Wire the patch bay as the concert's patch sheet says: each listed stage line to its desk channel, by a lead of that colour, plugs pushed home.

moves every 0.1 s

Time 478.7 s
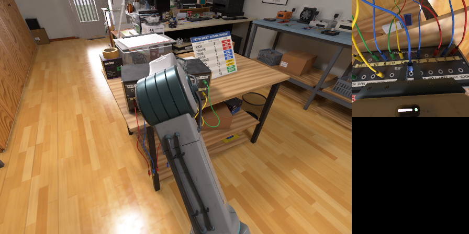C539 R489611436486582555403500474013e493542317 E489539

R499500506
R499500506501500500500
R499500506
R499500505
R499500505
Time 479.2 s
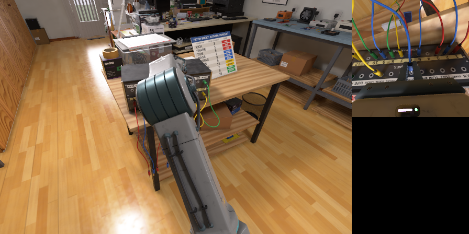C539 R489611439486582556403501474013e492544320 E489539

R499500506
R498500506
R498501506
R498500506
R498501506
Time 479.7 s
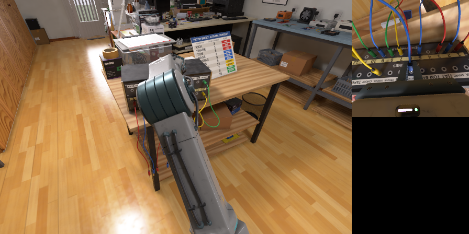C539 R488611442486582556403501474013e492546322 E489539

R498501507
R498501507
R498501506
R497501507e496507506
R497501509e495508507
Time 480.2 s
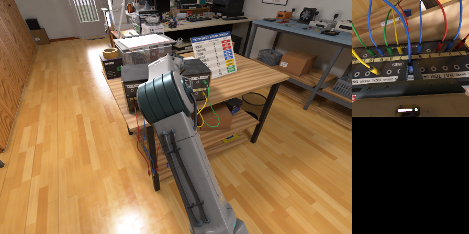C539 R487611444486582556403500474013e491548325 E489539

R497501510
R497501510
R497501509
R497501509
hold
